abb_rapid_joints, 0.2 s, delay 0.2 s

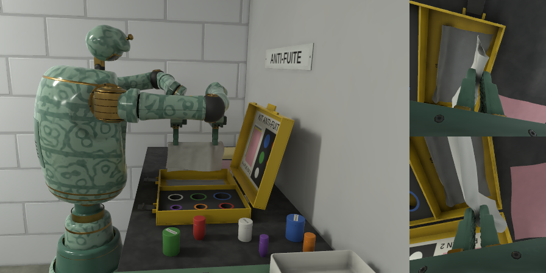R joints 95 23 -84 87 127 -118 123, 517 -95 1008, 0 -2 -100, 33 94 -2, 8. L joints 108 7 -97 107 129 -98 109, 360 -37 1009, -1 0 -100, 33 94 0, 8. Torso joints 323. Base. Camera -108 -1234 1328, 44 87 -22, 89 -45 2
T_ROB_R: MoveAbsJ [95.0,23.0,-83.7,87.3,127.1,-118.4,123.5], vmax, fine, tool0;
T_ROB_R: g_MoveTo 8.4;
T_ROB_L: MoveAbsJ [108.0,6.5,-97.0,106.7,128.7,-98.1,109.3], vmax, fine, tool0;
T_ROB_L: g_MoveTo 8.4;
Set_torso [322.9];
Set_base [0.0,0.0,0.0];

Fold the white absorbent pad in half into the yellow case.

T_ROB_R: MoveAbsJ [92.3,20.8,-83.5,85.4,123.0,-116.1,121.7], vmax, fine, tool0;
T_ROB_R: g_MoveTo 4.9;
T_ROB_L: MoveAbsJ [105.7,8.7,-98.6,108.3,125.1,-96.9,108.6], vmax, fine, tool0;
T_ROB_L: g_MoveTo 4.9;
Set_base [-0.1,-0.1,0.0];
